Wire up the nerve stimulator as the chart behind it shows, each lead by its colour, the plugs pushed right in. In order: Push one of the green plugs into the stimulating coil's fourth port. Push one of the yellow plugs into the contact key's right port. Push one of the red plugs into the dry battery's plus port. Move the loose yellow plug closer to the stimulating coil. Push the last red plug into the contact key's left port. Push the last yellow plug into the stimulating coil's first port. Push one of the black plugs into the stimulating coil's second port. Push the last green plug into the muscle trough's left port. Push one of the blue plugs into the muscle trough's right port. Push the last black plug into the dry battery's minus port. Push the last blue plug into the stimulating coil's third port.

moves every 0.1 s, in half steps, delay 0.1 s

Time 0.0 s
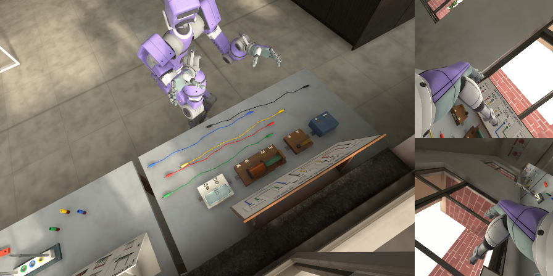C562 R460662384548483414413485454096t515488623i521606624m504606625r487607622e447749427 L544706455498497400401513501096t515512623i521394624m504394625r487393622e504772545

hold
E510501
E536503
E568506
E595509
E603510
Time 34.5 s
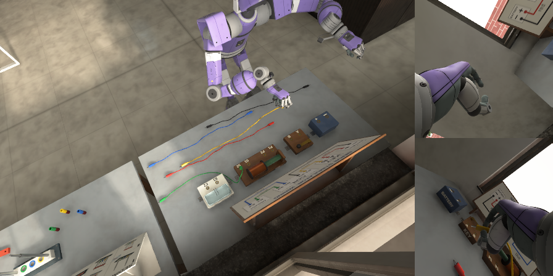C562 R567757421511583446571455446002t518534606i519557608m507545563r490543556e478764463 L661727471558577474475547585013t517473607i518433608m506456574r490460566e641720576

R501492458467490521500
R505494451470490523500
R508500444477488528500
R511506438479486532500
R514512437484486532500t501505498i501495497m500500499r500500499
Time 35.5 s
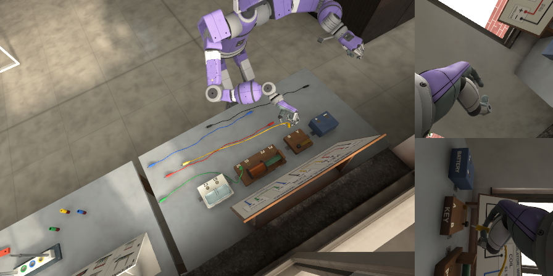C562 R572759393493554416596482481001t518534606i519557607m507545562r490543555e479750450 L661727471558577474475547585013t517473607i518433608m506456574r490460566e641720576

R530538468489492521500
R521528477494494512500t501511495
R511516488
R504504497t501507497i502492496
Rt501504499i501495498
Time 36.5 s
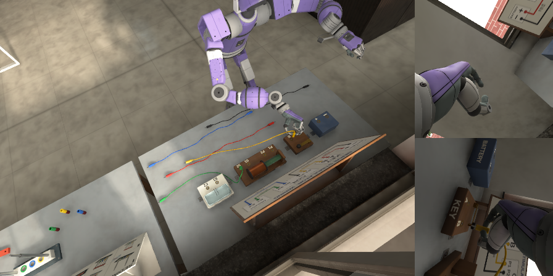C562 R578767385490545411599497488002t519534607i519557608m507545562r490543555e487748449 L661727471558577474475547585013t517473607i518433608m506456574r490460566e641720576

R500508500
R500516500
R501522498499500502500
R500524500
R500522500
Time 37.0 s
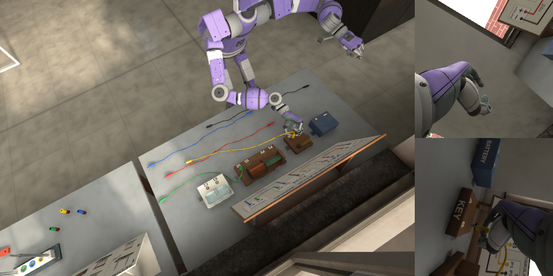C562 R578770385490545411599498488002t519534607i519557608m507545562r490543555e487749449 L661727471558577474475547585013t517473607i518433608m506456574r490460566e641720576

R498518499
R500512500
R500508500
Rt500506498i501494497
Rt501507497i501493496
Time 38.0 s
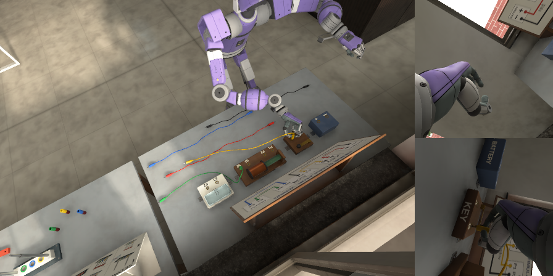C562 R578774385490545411599497488001t518535606i518557608m507545562r490543555e487750450 L661727471558577474475547585013t517473607i518433608m506456574r490460566e641720576

R500492500
R500490500t501507497i502492495
R500492500t501504498i501495497
hold
hold
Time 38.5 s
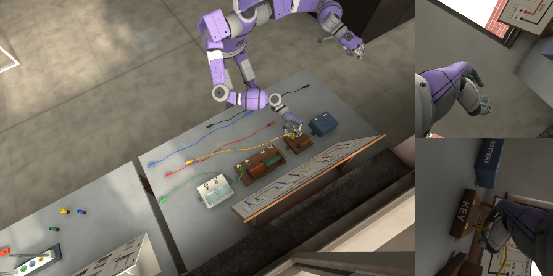C562 R578772385490545411599498488002t518534606i519557608m507545562r490543555e487750450 L661727471558577474475547585013t517473607i518433608m506456574r490460566e641720576

hold
hold
R499500502498500499500
hold
R497506501
R497510501499500502500
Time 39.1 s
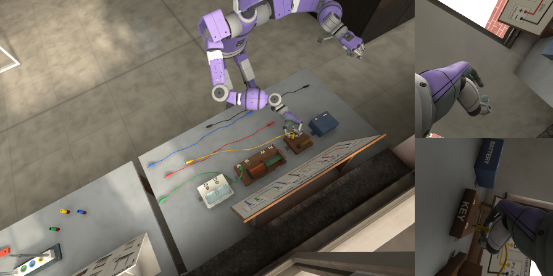C562 R578772385490544411599497488002t519534606i519557608m507545562r490543555e487750450 L661727471558577474475547585013t517473607i518433608m506456574r490460566e641720576

R499510502
R502508501
hold
hold
hold
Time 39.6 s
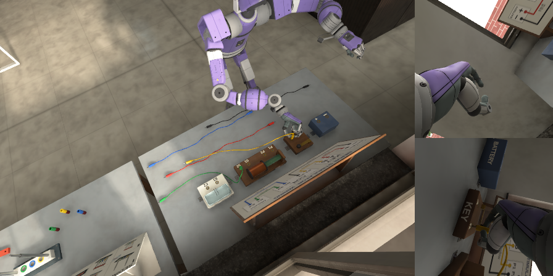C562 R577774385490544411599498487002t518534606i519557608m507545562r490543555e487751451 L661727471558577474475547585013t517473607i518433608m506456574r490460566e641720576

hold
R498504499t501508496i502491495m500500501r500500501
R498510499t501513494i503487492
R498514499t502514493
R497518501t502517491i503484489
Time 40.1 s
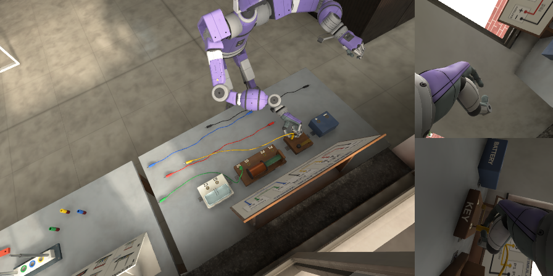C562 R578774385490544411599498488001t518535606i519556608m507545563r490543556e487751451 L661727471558577474475547585013t517473607i518433608m506456574r490460566e641720576

R496520500t503519489i504482487e497502501
R495524497t504522487i505480485e497502501
R495524497t504524485i505477482
R494528499t505526482i506475479m500500499
R496530500t506527481i507474478r500500499
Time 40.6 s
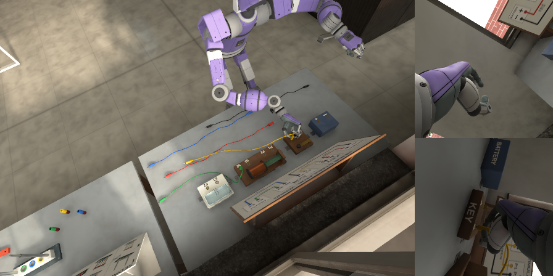C562 R577776385490543410599497488000t516536606i518557608m507545563r490543556e487751451 L661727471558577474475547585013t517473607i518433608m506456574r490460566e641720576

R495530497t507526482
R496524498t506526481i507474479
hold
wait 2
R496514498
R498506499
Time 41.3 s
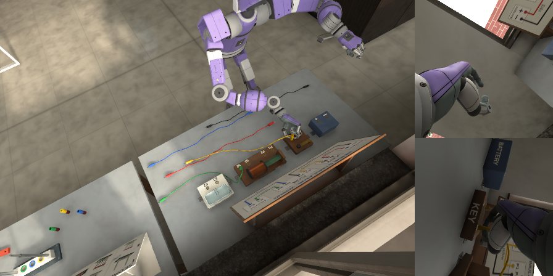C562 R577778385491544410599497488000t515537605i518557608m507545562r490543555e487752452 L660727471558577474475547585013t517473607i518433608m506456574r490460566e641720576

R498498499
R500492500
R501492498
hold
R500494500
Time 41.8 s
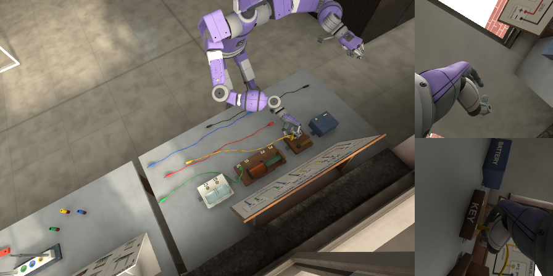C562 R577777385490544411599498487000t517536606i518557608m507545562r490543555e487751451 L661727471558577474475547585013t517473607i518433608m506456574r490460566e641720576

hold
Rt503521486i505479485
Rt501508496i502492496
Rt500499500i500501500
Rt500499500
Rt499498500i499502500
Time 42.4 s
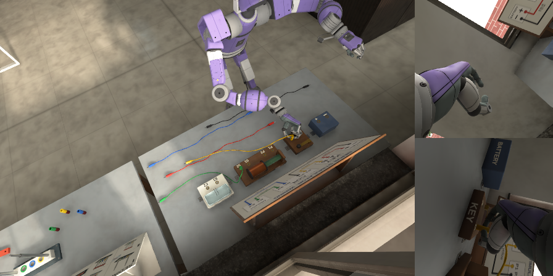C562 R577777385490544411599498488002t518535606i519558609m507545562r490543555e487751451 L661727471558577474475547585013t517473607i518433608m506456574r490460566e642720576

Rt499498499
Rt499495499i499506499m500500502r500499502
Rt500492501i499509499m500499506r500499505
Rt500495501i499506499m500498507r500497506
Rm500499507r500498506
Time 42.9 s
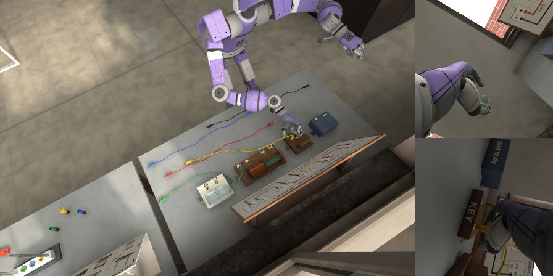C562 R577776385490544411599498488011t517529606i517565608m507544565r490542558e487751451 L661727471558577474475547585013t517473607i518433608m506456574r490460566e641720576

Rm500500506r500499505
Rr500500504
R500500504
R502492514
R502482523501500498500
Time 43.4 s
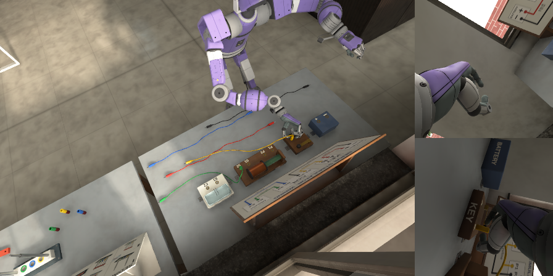C562 R577776386490544411599498488014t517527606i517567607m507543574r490540566e487751451 L661727471558577474475547585013t517473607i518433608m506456574r490460566e641720576

R500468531503502495500
R495456536505502489500
R492448534510504480500
R487448529514506473500
R483452525515506467500e470502502
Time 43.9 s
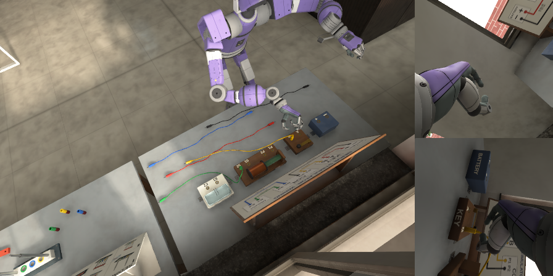C562 R576766394493549413598488485014t517527606i517567607m507543574r490540566e484752451 L661727471558577474475547585013t517473607i518433608m506456574r490460566e641720576

R476458521515506465500e464504504
R470460519517506466500
R466466519517506466500
R462470517517506466500
R461474516517508466500
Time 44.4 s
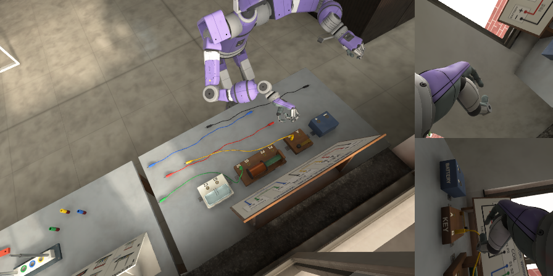C562 R570757400506562422590462477014t517527606i517567607m507543574r490540566e475754453 L661727471558577474475547585013t517473607i518433608m506456574r490460566e641720576

R457478514515508465500
R453482512517508466500
R453488509520506470500
R456490507523506473500
R461496507528506476500
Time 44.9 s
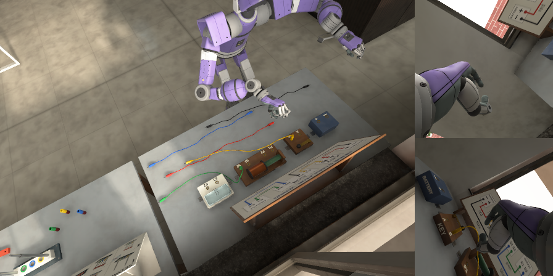C562 R559752403520571432574444464014t517527606i517567607m507543574r490540566e463757459 L661727471558577474475547585013t517473607i518433608m506456574r490460566e641720576

R466500505532506481500
R467504503535506484500
R469506504534504486500e468482497
R467510503536504487500e467480499
R470512502536504487500
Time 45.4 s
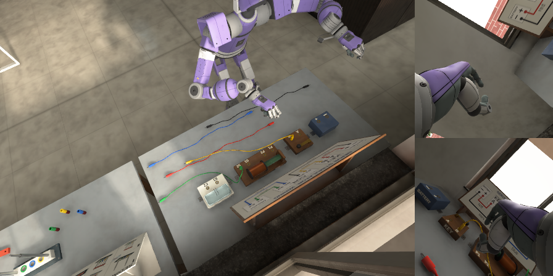C562 R550753405530583453563446444014t517527606i517567607m507543574r490540566e454755461 L661727471558577474475547585013t517473607i518433608m506456574r490460566e641720576

R472516502539504486500
R474518502537504485500
R475522501537504485500
R477524502537504485500
R481528502536504487500
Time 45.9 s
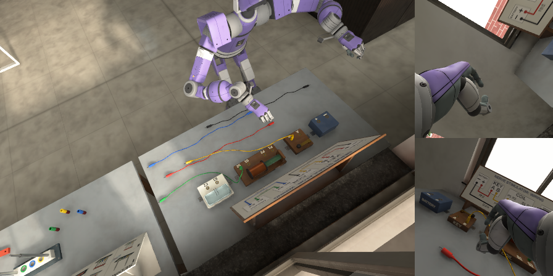C562 R544758407540590481554460426014t517527606i517567607m507543574r490540566e447752462 L661727471558577474475547585013t517473607i518433608m506456574r490460566e641720576

R486530502536504487500
R488530501536504487500
R492532503536504487500
R495532502536504487500
R499534502537504485500
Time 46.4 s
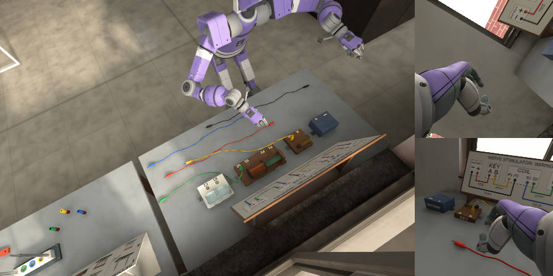C562 R541765408549587505548477415014t517527606i517567607m507543574r490540566e444752464 L661727471558577474475547585013t517473607i518433608m506456574r490460566e641720576

R499532502534504486500
R501530503531504487500
R502524501525504490500
R502516501517502493500
hold
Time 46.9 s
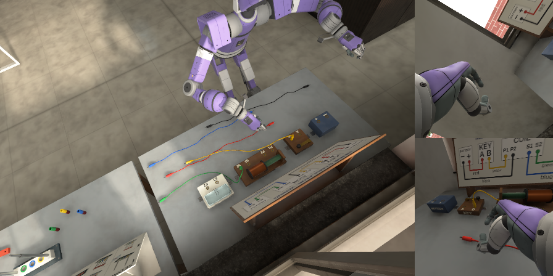C562 R542773410560575528543498410014t517527606i517567607m507543574r490540566e446754466 L661727471558577474475547585013t517473607i518433608m506456574r490460566e641720576

R500502500
hold
hold
R512512506499500506500
R529526513495502513500
R549542523492502521500
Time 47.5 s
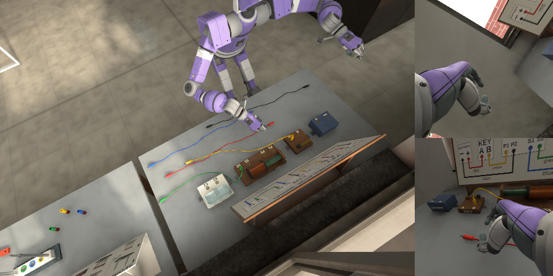C562 R543775411559576528543500410014t517527606i517567607m507543574r490540566e447755466 L661727471558577474475547585013t517473607i518433608m506456574r490460566e641720576

R560552528490502524500
R554552525490502520500
R540546518494502512500
R521536511
R511526505t500503500i500498500
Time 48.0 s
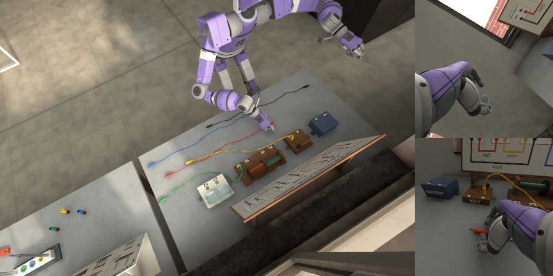C562 R555787416547586522542500409014t517527606i517567607m507543574r490540566e458761466 L661727471558577474475547585013t517473607i518433608m506456574r490460566e641720576

R502514501t501505500i501495500
R500508500
Rt500503500i500495500
Ri500495500
hold
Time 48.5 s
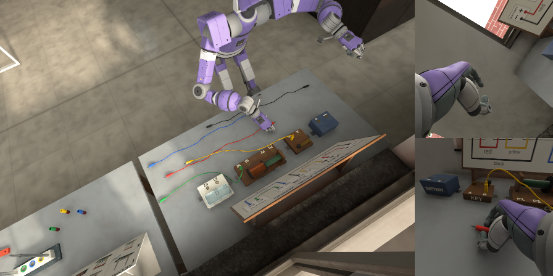C562 R555789416547586522542500409006t518532606i518561607m507543574r490540566e459762467 L661727471558577474475547585013t517473607i518433608m506456574r490460566e641720576

Rt499502500i500496500
Rt499503500i500496500
Rt499499500i500496500
R500498500t500502499i501498499
R500490500t500506497i501495497m500500497r500500498
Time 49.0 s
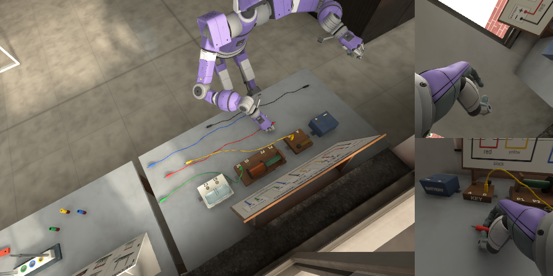C562 R555789416547586522542500409003t518532606i518557608m507543574r490540566e459762467 L661727471558577474475547585013t517473607i518433608m506456574r490460566e641720576

R500472500t501510495i502493495r500500497
R500456500t501505497i501495497m500500497r500500497
R500454500t500502500i500498499m500500497r500500497
R500462500m500500497r500500497
R500480500t500501499m500500497r500500497
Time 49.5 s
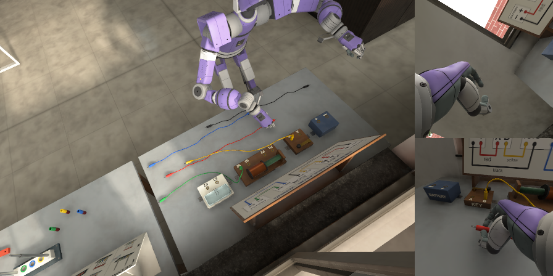C562 R555781416547586522542500409001t518534606i519557608m507543569r490540562e459761465 L661727471558577474475547585013t517473607i518433608m506456574r490460566e641720576

R500492500m500500497r500501497
Rt501504498i501495498m500500497
hold
R500498500499500502500t500504499m500501498r500501499
R504490502495498502500i501495498r500501498
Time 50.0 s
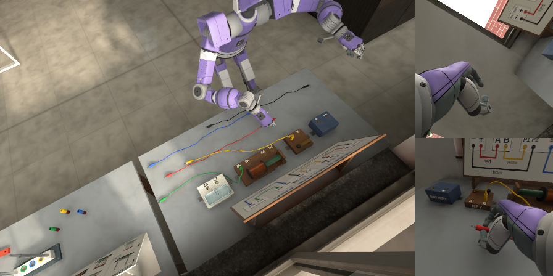C562 R555779416547586522542500409001t518534606i519557608m507544565r490541558e459760464 L661727471558577474475547585013t517473607i518433608m506456574r490460566e641720576

R509478505489498503500m500501498
R516466508482496509500r500501499
R526456511473494513500t501505498
R531454514468492515500
R535458515465492516500
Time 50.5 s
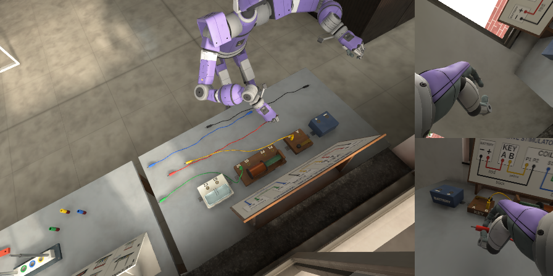C562 R559772417540591510545490411002t518534606i519557608m507545563r490543556e462759461 L661727471558577474475547585013t517473607i518433608m506456574r490460566e641720576

R538464517465492516500
R541468516465492516500
R543472517468492515500e545490482
R545472518466492514500e548490482
R545476516465494516500e549492487
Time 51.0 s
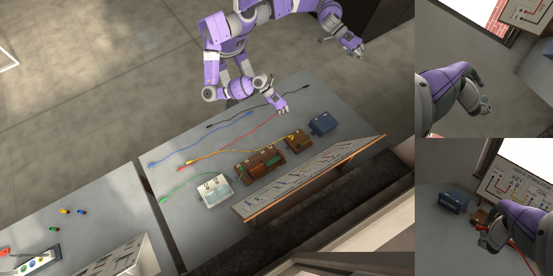C562 R569763421527595484554471421002t518534606i519557608m507545563r490543556e473757457 L661727471558577474475547585013t517473607i518433608m506456574r490460566e641720576

R547478517465492516500e552494491
R549480518465492516500e551492492
R549484518465492516500
R549484518466492514500
R550486516466492514500
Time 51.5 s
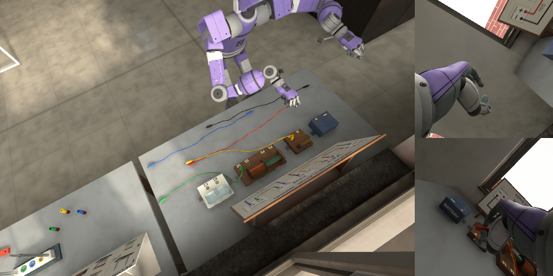C562 R580758424516588456564456436002t518534606i519557608m507545563r490543556e486755454 L661727471558577474475547585013t517473607i518433608m506456574r490460566e641720576

R550486516465492516500
R552488517467492517500
R558488518468492519500e557478498
R567488518469490520500e564472497
R575490516475488523500
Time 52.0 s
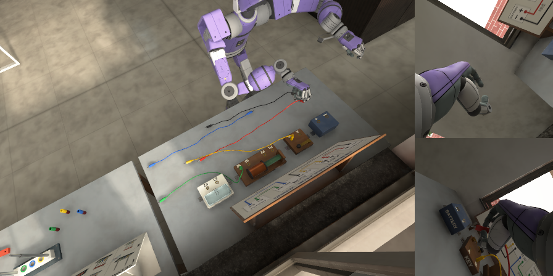C562 R594754427508573432575451455002t518534606i519557608m507545563r490543556e499752454 L661727471558577474475547585013t517473607i518433608m506456574r490460566e641720576

R584494516479486528500
R591494511484486532500t501505498i500494497
R593498502485486533500t501506497i500493496e587440510
R584508485485486533500t501508497i501492496e572424501
R568516463485486533500t501509496i502492495e559416494
